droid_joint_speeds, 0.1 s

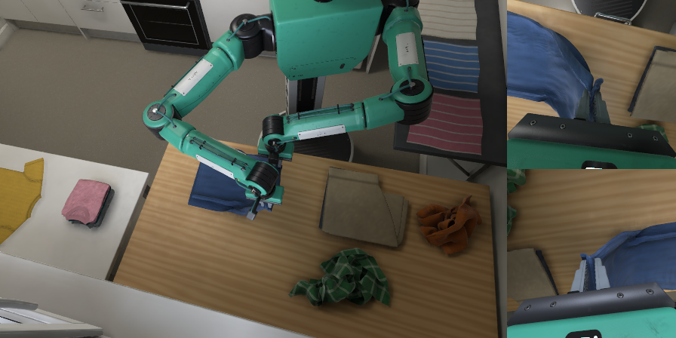R joints 84 50 -86 103 86 -90 -108, 584 -264 968, 0 0 -100, -33 -94 0, 13. L joints 99 -11 -102 87 99 -77 77, 442 -209 970, 1 1 -100, 34 94 1, 8. Torso joints 646. Base. Camera 949 -250 1984, -44 -4 -90, 10 99 -9

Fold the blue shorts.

[0.01, 0.00, -0.02, 0.02, 0.00, 0.01, 0.02, 0.94, 0.01, 0.00, 0.00, 0.00, 0.01, 0.00, 0.00, 0.96, 0.080, 0.000, 0.000, 0.00]
